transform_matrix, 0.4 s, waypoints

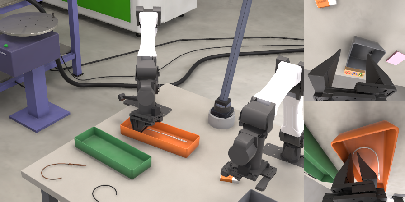R 262 -210 18, 18 13 -98, -98 8 -17, 16. L 397 294 114, 3 -1 -100, 0 100 -1, 75. Camera 1510 680 1055, -72 -48 -51, -56 83 1
right matrix: -0.052 -0.983 0.179 0.262 -0.989 0.075 0.128 -0.210 -0.139 -0.170 -0.976 0.018; gripper: 0.016
left matrix: -0.999 -0.004 0.032 0.397 -0.004 1.000 -0.006 0.294 -0.032 -0.006 -0.999 0.114; gripper: 0.075

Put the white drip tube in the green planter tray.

right matrix: -0.051 -0.980 0.191 0.265 -0.989 0.076 0.126 -0.210 -0.138 -0.183 -0.973 0.017; gripper: 0.009
